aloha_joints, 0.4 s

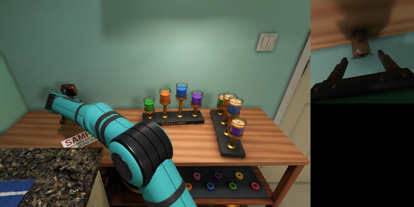R joints -43 34 69 -53 43 71, 917 633 84, 82 2 -58, -2 100 0, 84. Base. Camera 46 242 609, 85 -5 -53, -8 -100 -2
[-0.751, 0.602, 1.208, -0.922, 0.749, 1.242, 0.77, 0.000, 0.000, 0.000]

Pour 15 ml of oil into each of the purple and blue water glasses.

[-0.736, 0.645, 1.209, -0.958, 0.712, 1.284, 0.77, 0.000, 0.000, 0.000]
